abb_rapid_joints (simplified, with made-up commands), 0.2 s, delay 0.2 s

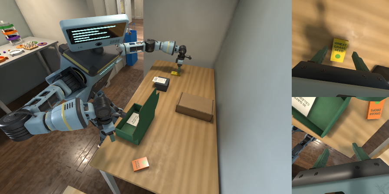R joints 151 76 -115 122 -81 90 -5, 412 -371 143, 0 1 -100, 76 -65 -1, 74. L joints 121 50 -98 40 -84 84 -6, 605 575 64, 1 0 -100, 8 -100 0, 78. Torso joints 351. Base. Camera 739 -681 780, -27 69 -67, 93 37 1
T_ROB_R: MoveAbsJ [151.2,75.9,-114.9,122.2,-81.2,89.7,-4.7], v10, fine, tool0;
T_ROB_R: g_MoveTo 74.2;
T_ROB_L: MoveAbsJ [120.6,50.4,-97.8,40.2,-84.0,84.2,-6.0], v10, fine, tool0;
T_ROB_L: g_MoveTo 77.8;
Set_torso [351.5];
Set_base [0.0,0.0,0.0];

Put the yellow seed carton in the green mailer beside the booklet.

T_ROB_L: MoveAbsJ [118.9,51.7,-97.8,42.5,-84.0,82.2,-5.0], v100, fine, tool0;
T_ROB_L: g_MoveTo 73.8;
Set_base [0.1,0.1,0.0];
